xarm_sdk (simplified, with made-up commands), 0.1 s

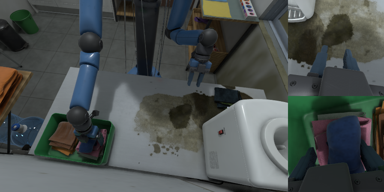R 738 -161 821, 28 3 -96, 0 -100 -3, 92. L 390 320 951, 53 0 -85, 0 -100 0, 36. Base. Camera 806 102 1540, -45 -5 -89, -15 99 2
right.set_servo_cartesian([737.6, -160.7, 820.7, -177.9, -16.1, -0.5])
right.set_gripper_position(829)
left.set_servo_cartesian([390.3, 319.9, 951.4, -179.9, -32.2, -0.1])
left.set_gripper_position(329)
base.move(0.0, 0.0, 0.0)

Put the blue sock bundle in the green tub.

right.set_servo_cartesian([737.1, -160.7, 822.5, -177.9, -16.1, -0.5])
left.set_servo_cartesian([390.3, 320.0, 951.3, -179.9, -32.2, -0.1])
base.move(0.0, -0.1, 0.0)
